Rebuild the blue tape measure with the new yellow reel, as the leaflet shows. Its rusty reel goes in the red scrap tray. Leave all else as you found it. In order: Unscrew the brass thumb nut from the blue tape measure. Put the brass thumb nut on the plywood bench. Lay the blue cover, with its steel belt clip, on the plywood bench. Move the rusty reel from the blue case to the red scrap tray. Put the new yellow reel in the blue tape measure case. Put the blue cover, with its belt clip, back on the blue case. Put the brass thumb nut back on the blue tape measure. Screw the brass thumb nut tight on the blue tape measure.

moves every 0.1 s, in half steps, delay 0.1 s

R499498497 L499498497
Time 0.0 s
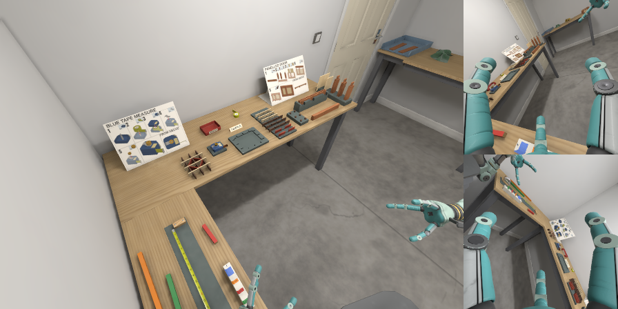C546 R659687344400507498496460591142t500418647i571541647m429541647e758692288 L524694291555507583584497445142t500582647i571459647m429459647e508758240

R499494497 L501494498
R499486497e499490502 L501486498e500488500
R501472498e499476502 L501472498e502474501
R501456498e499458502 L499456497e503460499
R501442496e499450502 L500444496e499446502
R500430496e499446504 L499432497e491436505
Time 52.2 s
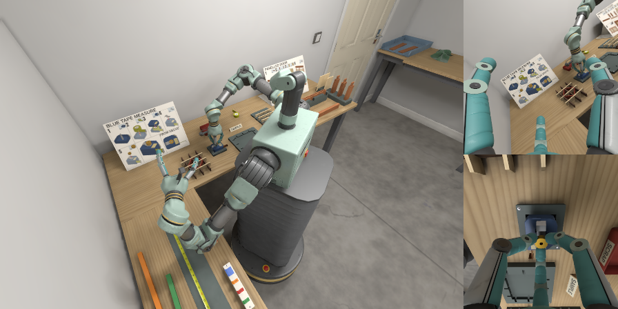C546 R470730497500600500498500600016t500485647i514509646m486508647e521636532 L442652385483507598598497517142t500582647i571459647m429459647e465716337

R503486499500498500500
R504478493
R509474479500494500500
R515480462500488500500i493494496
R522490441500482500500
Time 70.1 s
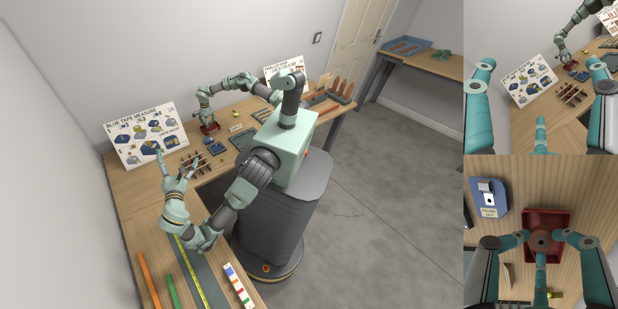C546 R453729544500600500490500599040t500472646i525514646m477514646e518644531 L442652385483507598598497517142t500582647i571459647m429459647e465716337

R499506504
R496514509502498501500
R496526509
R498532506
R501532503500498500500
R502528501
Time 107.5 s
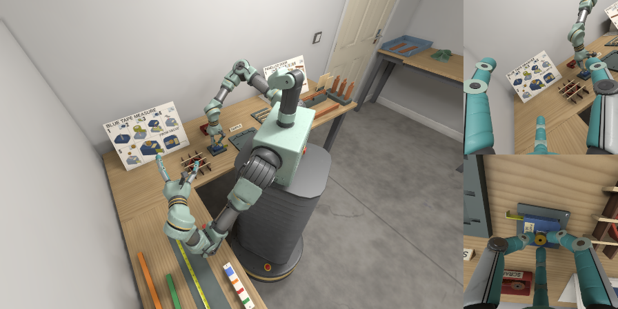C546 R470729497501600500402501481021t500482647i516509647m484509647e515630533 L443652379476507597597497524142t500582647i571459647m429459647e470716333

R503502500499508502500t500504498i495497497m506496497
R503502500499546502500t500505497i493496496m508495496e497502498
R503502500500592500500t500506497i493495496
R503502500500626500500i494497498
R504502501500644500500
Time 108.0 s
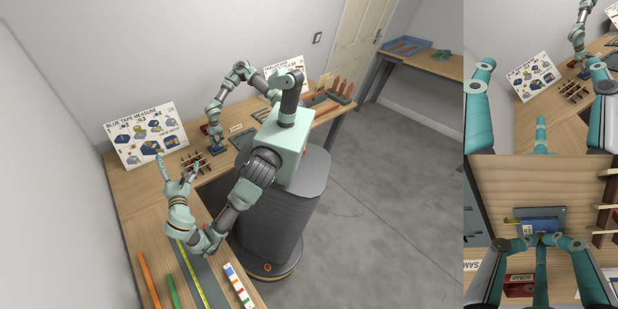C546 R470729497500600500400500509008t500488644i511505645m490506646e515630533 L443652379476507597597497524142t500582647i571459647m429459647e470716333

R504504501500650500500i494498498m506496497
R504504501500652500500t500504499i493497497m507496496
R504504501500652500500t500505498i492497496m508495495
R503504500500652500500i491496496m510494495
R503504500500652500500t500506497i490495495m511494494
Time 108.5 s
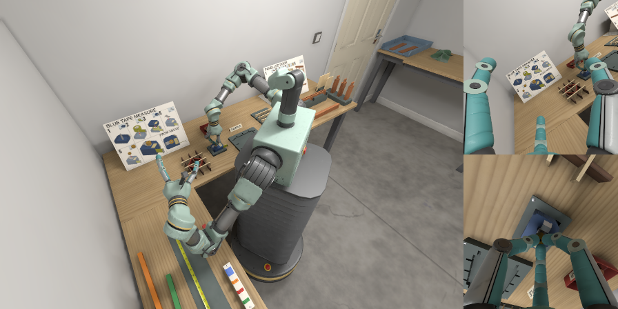C546 R470729497500600500456500590007t500489645i510505645m490506646e517633535 L443652379476507597597497524142t500582647i571459647m429459647e470716333

R503504500500652500500t500505498i492496496m509495495
R503504500500652500500t500504498i493497496m508496495
R503504500500652500500t500503499i495497497m507496496
R503504500500652500500t500502499m506497497
R503504500500652500500i496498498
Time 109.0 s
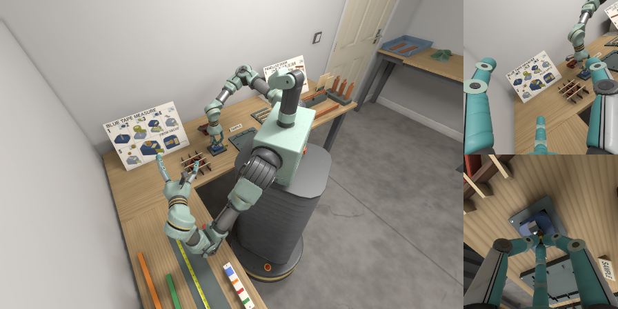C546 R470729497500600501556499583007t500489645i510506645m490506646e518639537 L443652379476507597597497524142t500582647i571459647m429459647e470716333

R503504500500652500500
R502504501500652500500
R502504501500652500500
R502504501500652500500
R502504501500652500500
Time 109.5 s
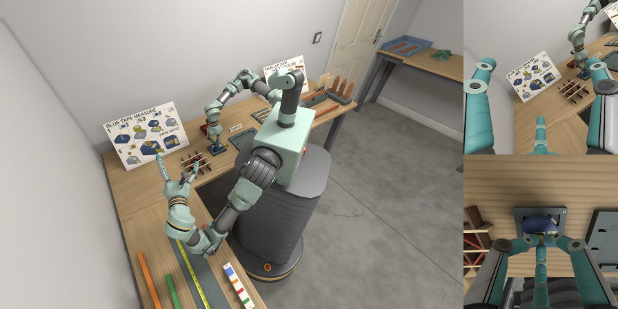C546 R470729497501600500599499483007t500489645i510506645m490506646e521646540 L443652379476507597597497524142t500582647i571459647m429459647e470716333

R502504501500652500500
R502504501502652501500e508538503
R502504501502652501500 Le500500500
R503504502500652500500e508534503
R503506502500652500500
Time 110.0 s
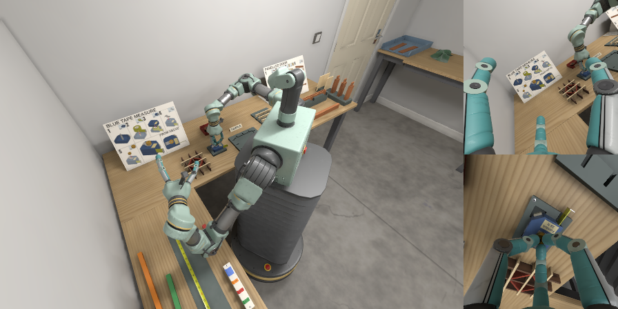C546 R470729496500600500544500410007t500489645i511505645m490507645e522652540 L443652379476507597597497524142t500582647i571459647m429459647e471715334

R503506502500652500500
R503504502500652500500i495497497m506496497
R503502502500652500500
R503502502500644500500
R505502504500606500500t500503499i494497497
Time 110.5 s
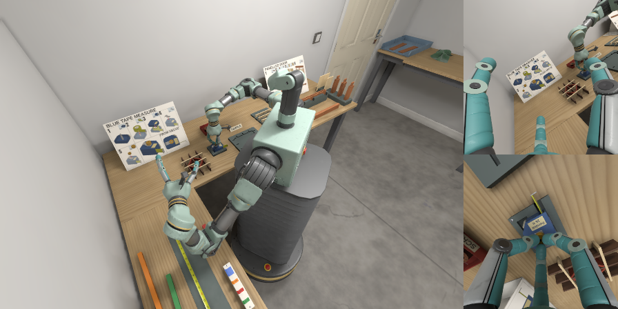C546 R470729496500600500445500417007t500489645i511505645m490506646e524659541 L443652379476507597597497524142t500582647i571459647m429459647e470716333

R505500504500562500500
Rm506495496
hold
Rt500502499i495498497m505496497
Ri495498498
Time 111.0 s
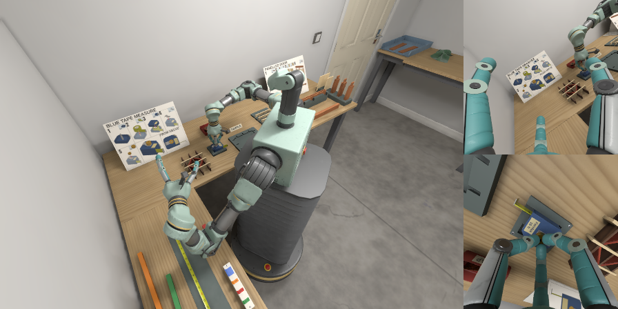C546 R470729497500600500418500442007t500489645i511505645m490507646e525663541 L443652379476507597597497524142t500582647i571459647m429459647e470716333

R504500501500490500500t500501500i496498499m504497498
R504498501500474500500t500497501i500501500m500499500
R504496501500444500500t500493502i504503501m495502501
R503496502500408500500t500492502i506504501m494503501
R502496501500380500500t500492501i506503501m493504501
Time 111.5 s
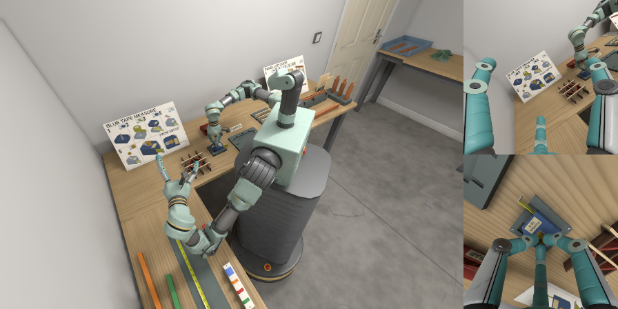C546 R470729497500600500430500429012t500486646i512507646m488507646e525662541 L443652379476507597597497524142t500582647i571459647m429459647e470716333

R503496500500364500500t500497501
R503496500500356500500t500499500m498501500
R503496500500354500500
R503496500500354500500e488456496
R503498500500354500500
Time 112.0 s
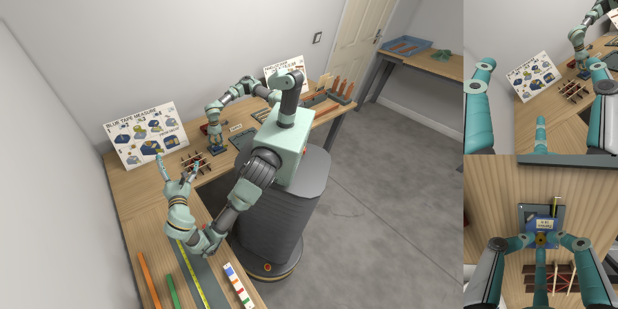C546 R470729497500600500517500402022t500481647i516509646m483510647e523655541 L443652379476507597597497524142t500582647i571459647m429459647e470716333

R503498500500354500500
R503498500500354500500
R502496501500354500500
R502496501500354500500
R503498500500352500500
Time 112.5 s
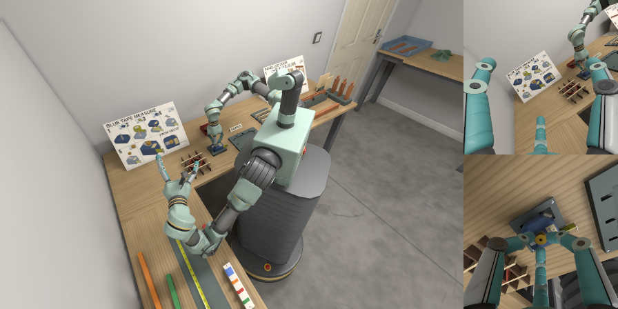C546 R470729497500600500593500463022t500481647i517509646m483510647e521648540 L443652379476507597597497524142t500582647i571459647m429459647e470716333

R503498500500352500500
R504498501500352500500
R503498500500354500500
R503498500498354499500
R502498501498354499500
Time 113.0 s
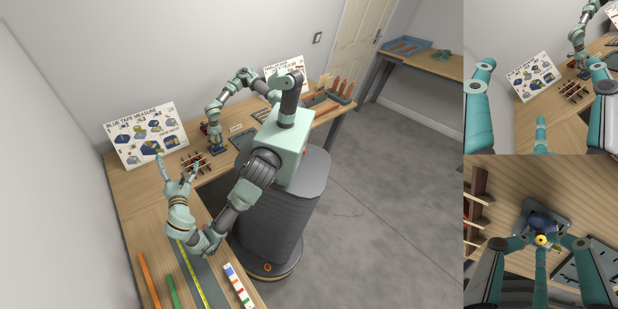C546 R470729497500600501580499560022t500481647i517509646m483510647e519642538 L443652379476507597597497524142t500582647i571459647m429459647e470716333

R503498502500354500500
R502496501499354502500e492472491
R503498500499354502500
R503496500500352500500
R504498501500352500500
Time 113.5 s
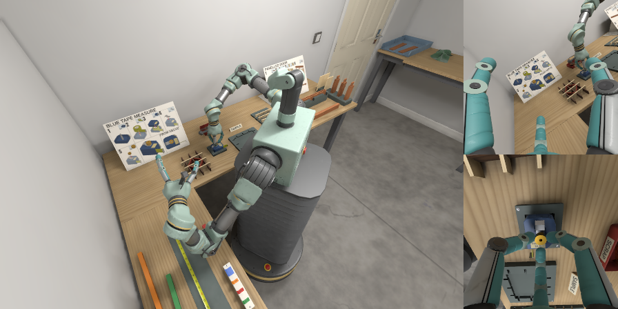C546 R470728497500600500491500600022t500481647i517509646m483510647e518636537 L443652379476507597597497524142t500582647i571459647m429459647e470716333

R504498501500354500500
R503498500500354500500
R503500500500354500500
R502500501500354500500
R502500501500354500500
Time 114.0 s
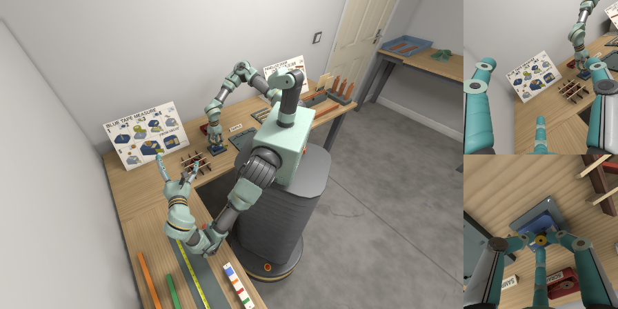C546 R470729497500600500410500545022t500481647i517509646m483510647e516632535 L443652379476507597597497524142t500582647i571459647m429459647e470716333

R502500501500378500500
R503500500500420500500
hold
hold
hold
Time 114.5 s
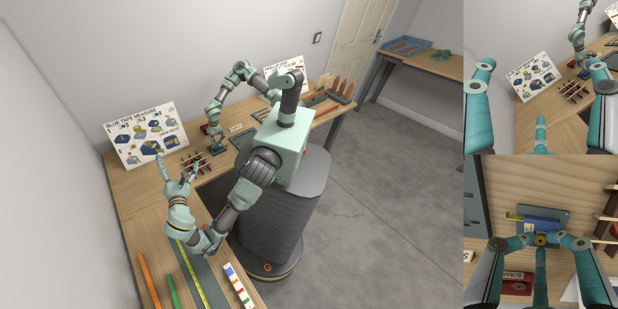C546 R470729497500600500402500482022t500481647i517509646m483510647e515630533 L443652379476507597597497524142t500582647i571459647m429459647e470716333

hold
Rt500504500i497498500m504498500
Rt500505500i496498500
R503500500m504498500
R503500500500508500500t500504498i495498498m505497498
R503502500500546500500t500505497i494497496m507496496
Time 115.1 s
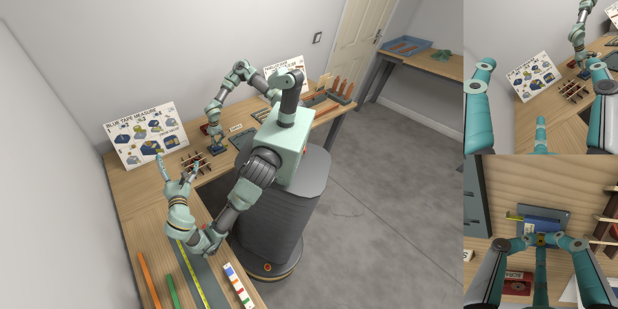C546 R470729497500600500402500481015t500485647i513508646m486508647e515630533 L443652379476507597597497524142t500582647i571459647m429459647e470716333

R502502501500590500500t500506497i493496496m507496496
R503502502500626500500i495497498
R504504501500644500500i495498499m505496498e506522509
R504504501500650500500t500503499i494497498m506496497
R504504501500652500500t500504499i493497497m507495497
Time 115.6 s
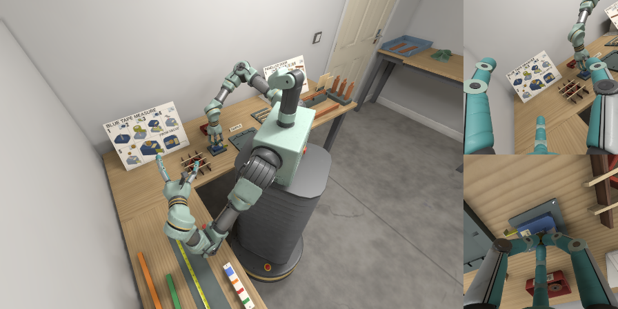C546 R470729497500600500412500547007t500489644i510505645m489507645e516632534 L443652379476507597597497524142t500582647i571459647m429459647e470716333

R504504501500652500500t500505498i493496496m508495496
R504504501500652500500i492496496m510494495
R504506501500652500500t500506497i490495495m510493494
R506506499500652500500t500507496i489494494m511493493
R506506499500652500500t500506497i490495495m511493494
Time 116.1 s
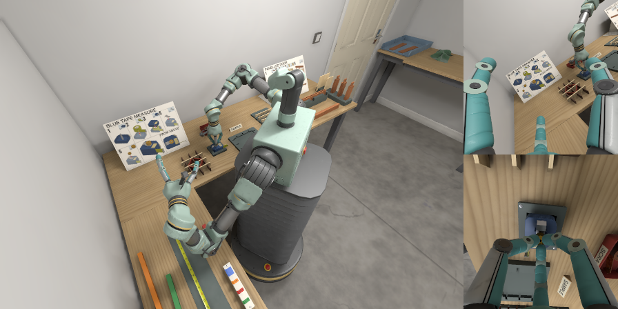C546 R470729497500600500507500600007t500489645i510505645m489507645e518637537 L443652379476507597597497524142t500582647i571459647m429459647e470716333

R504506498500652500500i491495495m510494494e504528505
R503506500500652500500t500505498m509494495
R503506500500652500500i492496496
R503506500500652500500
R503506500500652500500t500504498i493496496m508495496
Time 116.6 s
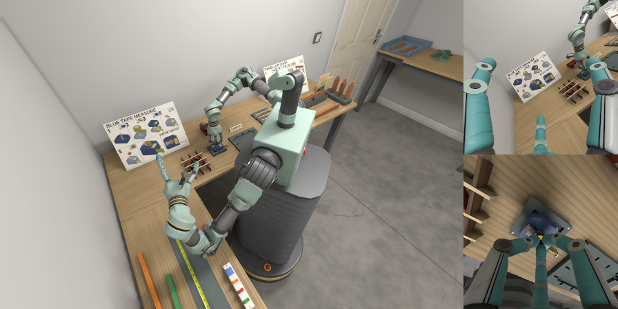C546 R470729497500600501585500553007t500490645i510506645m489507645e519641538 L443652379476507597597497524142t500582647i571459647m429459647e470716333

R503506500500652500500t500503498m507495496
R503506500500652500500t500503499i494497497
R503506500500652500500m506495497
R502506501500652500500t500504498i493497496m507495496
R502506501500652500500
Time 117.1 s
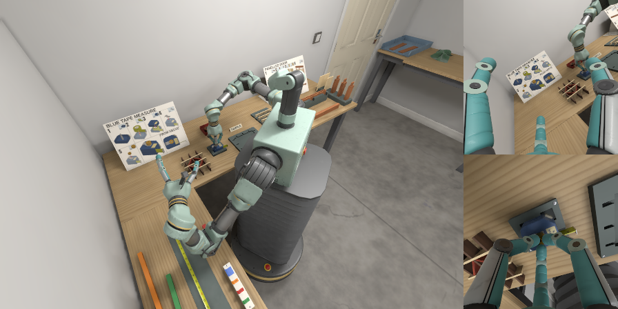C546 R470729497500600500588500453007t500490645i511505645m490507645e521648540 L443652379476507597597497524142t500582647i571459647m429459647e470716333

R502506501500652500500t500503499i494497497m506495497
R502506501500652500500
R503506502500652500500t500504498i492497496m507494496
R503506502500652500500
R503506502500652500500t500503499i493498497m505495497e508542499
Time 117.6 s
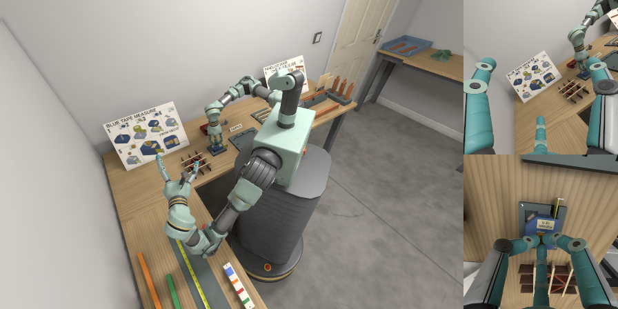C546 R470729497500600500503500400007t500490645i511505645m490508645e523656541 L443652379476507597597497524142t500582647i571459647m429459647e470716333

R503504502500652500500t500502499i494498498
R503502502500644500500
R503502502500606500500
Ri495499498m504496497
Rt500502499m504497498
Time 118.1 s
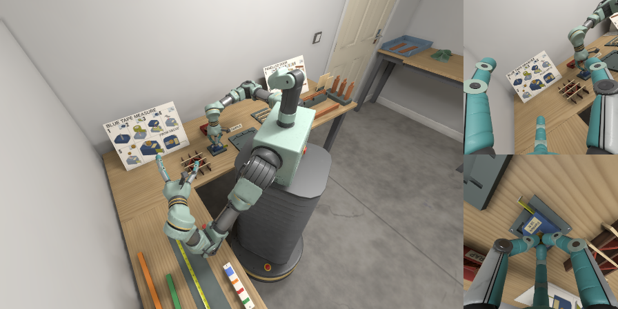C546 R470729496500600500422500437007t500489645i511505645m490507645e525663541 L443652379476507597597497524142t500582647i571459647m429459647e470716333

Rt500501499i496499498m503497498
hold
R503502502500502500500
Rt500503499i494498497m505496497
Rt500505498i492497496m508495495
R505500504500492500500t500504498i493498496m506495496
R506498502500476500500t500499500i498500499m501498499
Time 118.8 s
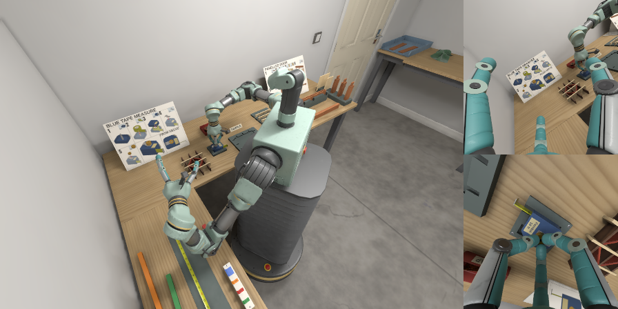C546 R470729496500600499418500442007t500489645i511505645m490507645e525664541 L443652379476507597597497524142t500582647i571459647m429459647e470716333

R505496504500444500500t500494502i504503501m496501501
R503494502500408500500t500492502i506505502m494503501
R504494501500378500500t500491502m493504501
R503496500500364500500t500496501m496502501
R503496500500356500500t500499500e487456497
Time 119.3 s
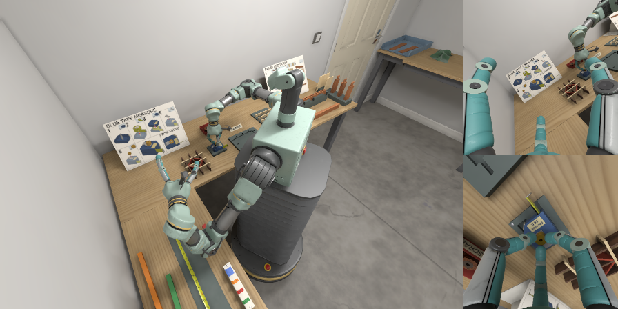C546 R470729497500600499458500409021t500481647i516509646m484509646e524659541 L443652379476507597597497524142t500582647i571459647m429459647e470716333

R501496498500354500500
R503496500500354500500
R503498500500354500500
R503498500500354500500
R502498501499354502500
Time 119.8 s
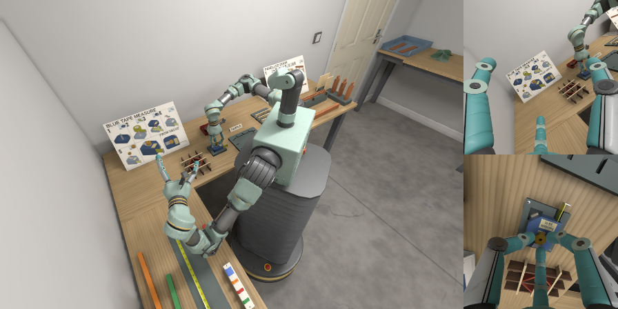C546 R470729497501600500546500411022t500481647i516510647m483509647e522652541 L443652379476507597597497524142t500582647i571459647m429459647e470716333

R503498500499354502500
R504498501499354502500
R503496500500354500500
R503498500500354500500
R502496501500354500500
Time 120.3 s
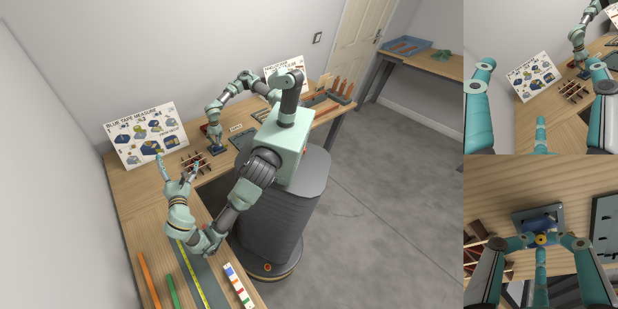C546 R470729497500600500600500492022t500481647i516510647m483509647e521646540 L443652379476507597597497524142t500582647i571459647m429459647e470716333

R502498501500352500500
R502498501500352500500e487464487
R503498500500354500500
R504498501500354500500
R503496500499354502500
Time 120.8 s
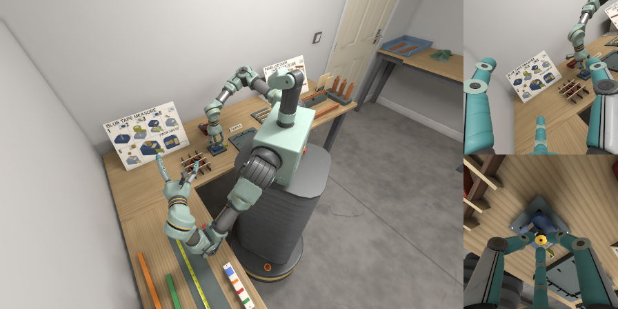C546 R470729497500600500559499581022t500481647i516510647m483509647e519639538 L443652379476507597597497524142t500582647i571459647m429459647e470716333

R504498501499354502500
R502498501500354500500
R504498501500354500500
R502498501500352500500
R503500500500352500500
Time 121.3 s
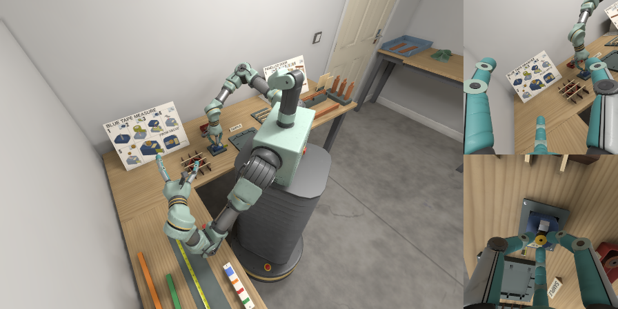C546 R470729497500600500453500588022t500481647i516510647m483509647e517634536 L443652379476507597597497524142t500582647i571459647m429459647e470716333

R503500500500352500500
R503500500500354500500
R502500501500354500500
R503500502500378500500
R502500501500422500500
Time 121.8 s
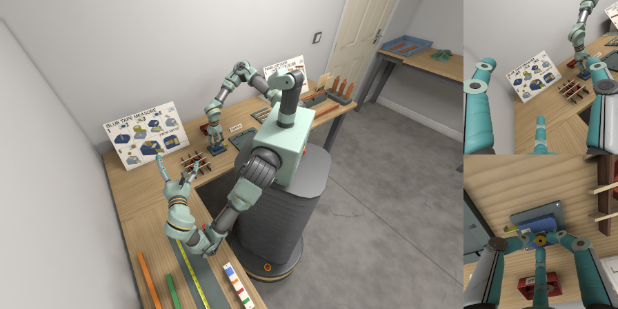C546 R470729497500600500400500506022t500481647i516510647m483509647e516630534 L443652379476507597597497524142t500582647i571459647m429459647e470716333

R503498500500462500500
R503498500
hold
hold
Rt500504500i496498500m504498500
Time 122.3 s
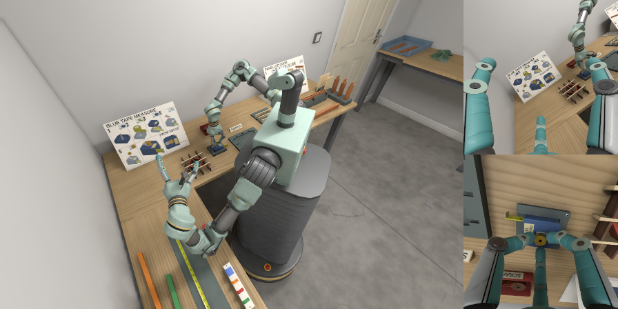C546 R470729497500600500402500481022t500481647i516510647m483509647e515630533 L443652379476507597597497524142t500582647i571459647m429459647e470716333

R504500501t500505500i496497500
Rt500501500i499499500m501499500
R503502500500508500500t500504498i494496497m506496497
R503502500500546500500t500505497i493496496m508496496
R503502500500592500500
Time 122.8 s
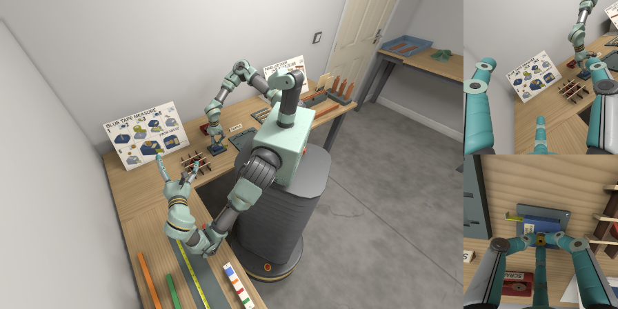C546 R470730497500600500401500484014t500485646i513507646m487508646e515630533 L443652379476507597597497524142t500582647i571459647m429459647e470716333

R504502501500626500500m506496497
R504504501500644500500
R504504501500650500500t500502499i496498498m505496497e504522508
R504504501500652500500t500503500i495498498m506495497
R506504499500652500500t500503499i494497497m507494496
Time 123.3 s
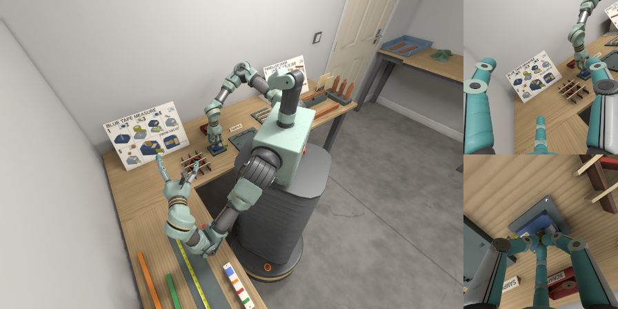C546 R470729497500600500431499573007t500489644i510505644m490507645e516634535 L443652379476507597597497524142t500582647i571459647m429459647e470716333

R506504499500652500500t500504499i492497497m508494496
R506504499500652500500t500504498i491496496m509493495
R506506499500652500500t500505498i490495495m510492494
R506506499500652500500t500506497i489495494m511492493
R504506498499652502500t500507496i488494493m512491492
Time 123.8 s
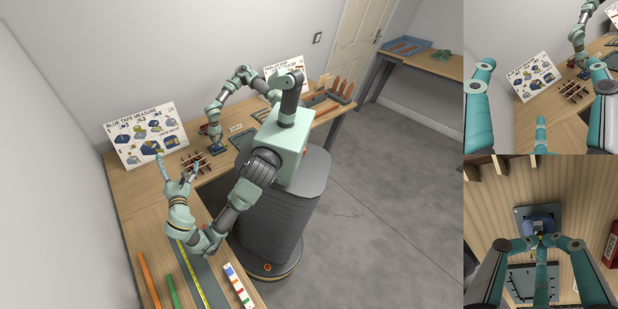C546 R470729497500600501518499598007t500489644i510505645m490508645e518637537 L443652379476507597597497524142t500582647i571459647m429459647e470716333

R504506498499652502500t500508496i487494492m513491491
R503506500500652500500
R503506500498652499500m513491492e507534508
R503506500500652500500i488494493
R503506500500652500500
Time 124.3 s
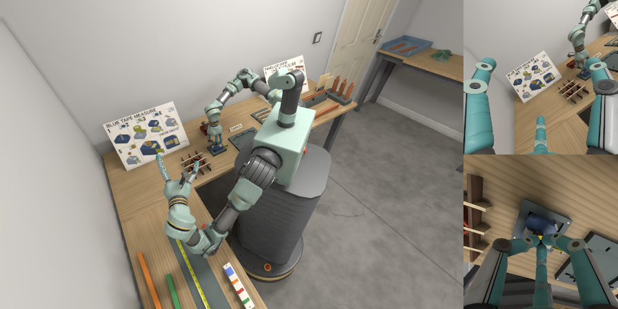C546 R470729497500600500594500533007t500489644i510505645m490508645e520644539 L443652379476507597597497524142t500582647i571459647m429459647e470716333

R503506500500652500500
R502506501500652500500
R502506501500652500500
R502506501500652500500
R502506501500652500500e508536503
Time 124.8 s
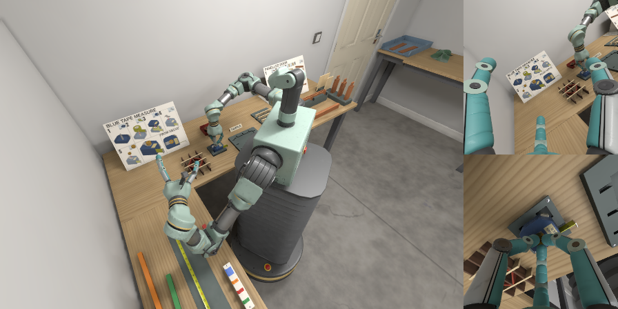C546 R470729496500600500569500428007t500489644i510505645m490508645e522652540 L443652379476507597597497524142t500582647i571459647m429459647e471716334

R500506503500652500500
R500506503500652500500
R500506503500652500500
R502506504500654500500
R502504504500654500500
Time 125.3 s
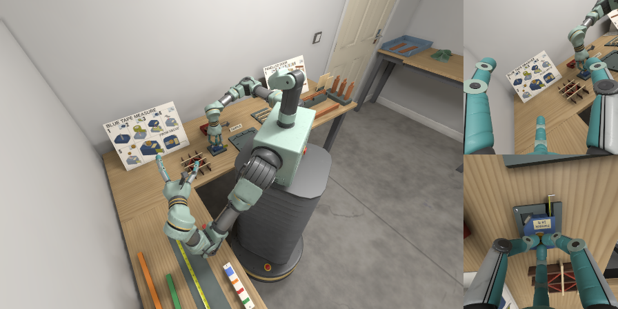C546 R470729496500600500483500402007t500489644i510505645m490507645e523657541 L443652379476507597597497524142t500582647i571459647m429459647e470716333

R503502502500646500500
R505502504500606500500t500507496m512491492
R505502504
R505502504500526500500i489495493
hold
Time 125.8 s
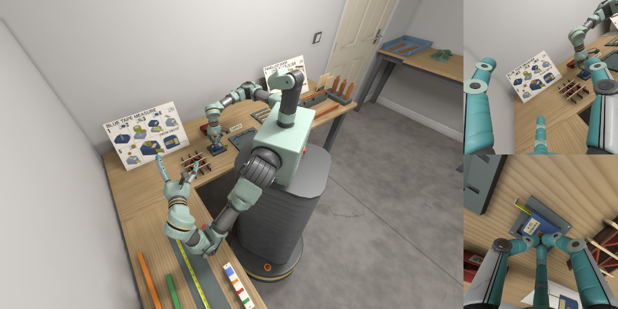C546 R470729496500600499419499442007t500489644i510505645m490507645e525664541 L443652379476507597597497524142t500582647i571459647m429459647e470716333

Ri488494493
hold
hold
R503498502501484498500t500506497i489495494m511492493
R503494502501462498500t500501500i496499498m504496497
R503494502500424500500t500494502i504503501m496501501
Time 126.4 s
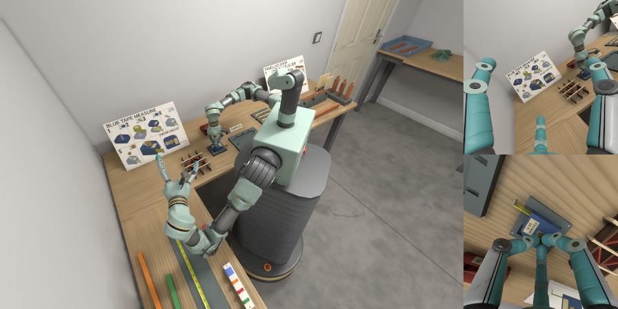C546 R470729496500600499419500442007t500489644i510505645m490507645e525664541 L443652379476507597597497524142t500582647i571459647m429459647e470716333

R503494502500392500500t500492502i507505502m494502501
R504494501500370500500t500492502i508505502m493503502
R504496501500360500500t500496501i505503501
R503496500500356500500
R503496500499354502500i500501500m499500500
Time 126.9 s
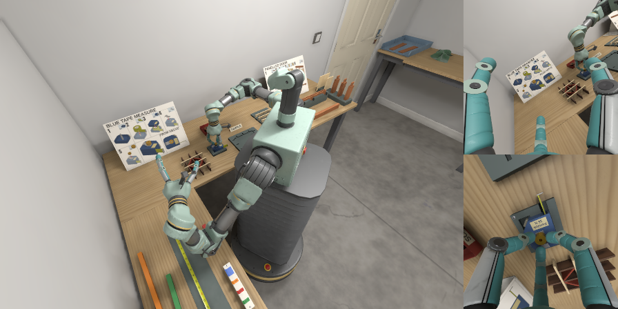C546 R470729497501600500476500403022t500481647i517509646m484509647e524659541 L443652379476507597597497524142t500582647i571459647m429459647e470716333

R503496500499352502500i499500500e490456497
R503498500500352500500
R502498501500352500500
R503498500500354500500
R502498501500354500500
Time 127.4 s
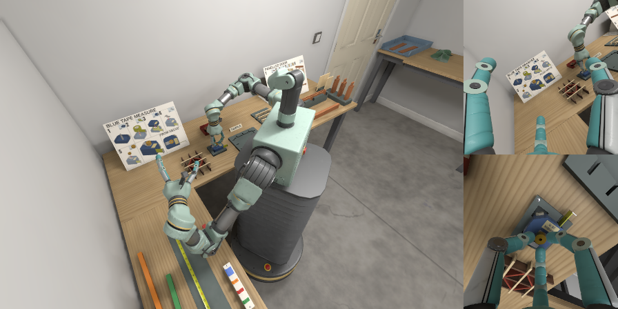C546 R470729497501600500570500429022t500481647i516510646m483509647e522650540 L443652379476507597597497524142t500582647i571459647m429459647e470716333

R503498500500354500500
R504498501500354500500
R503496500499354502500
R503498500500354500500
R502496501500352500500
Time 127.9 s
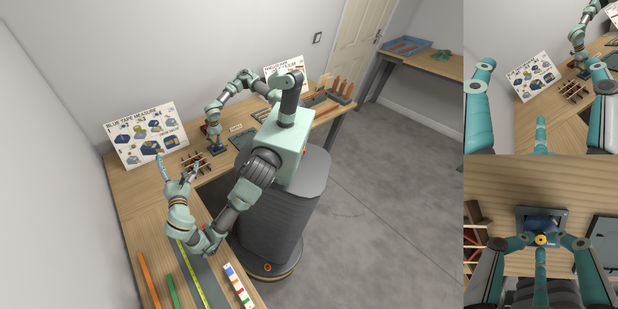C546 R470729497500600500595500532022t500481647i516509646m483509647e520643539 L443652379476507597597497524142t500582647i571459647m429459647e470716333

R504498501500352500500
R502498501500352500500
R503498500500354500500
R502498501500354500500
R504498501500354500500
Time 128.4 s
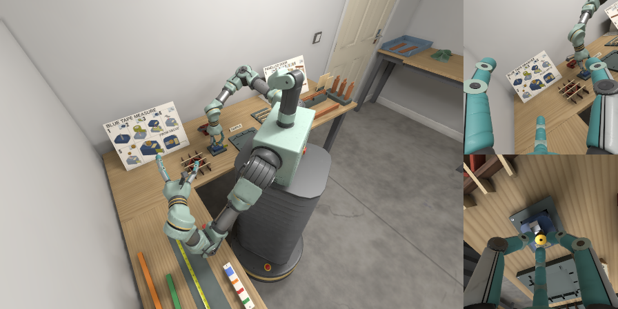C546 R470729497500600501532499595022t500481647i516509646m483509647e518639537 L443652379476507597597497524142t500582647i571459647m429459647e470716333

R503498500500354500500
R503500500498354499500
R503500500498352499500
R502500501500352500500
R503500502500352500500e490478487
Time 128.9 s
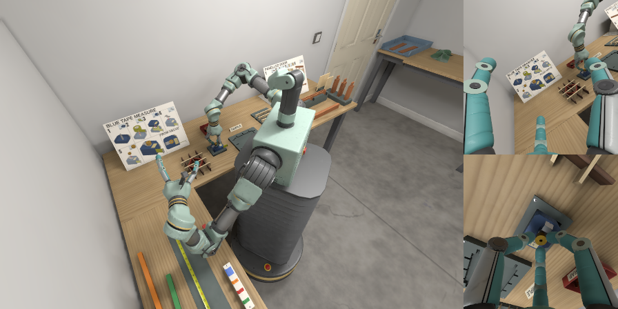C546 R470729497500600500436500577022t500481647i516509646m483509647e517634536 L443652379476507597597497524142t500582647i571459647m429459647e470716333

R504500501500354500500
R503500500500362500500
R503500500500398500500
hold
hold
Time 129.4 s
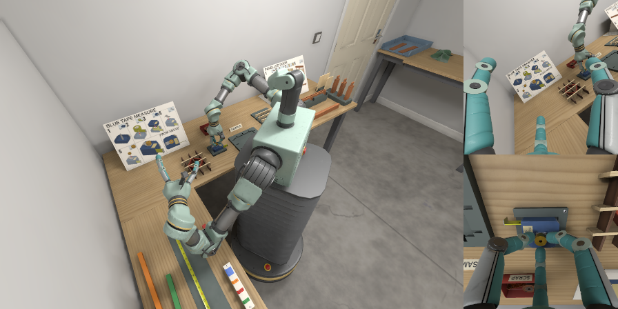C546 R470730497500600500400500492022t500481647i516509646m483509647e515630533 L443652379476507597597497524142t500582647i571459647m429459647e470716333

hold
hold
hold
Rt500505500i496498500m505498500
R503500500
Rt500501500i499499500m502500500
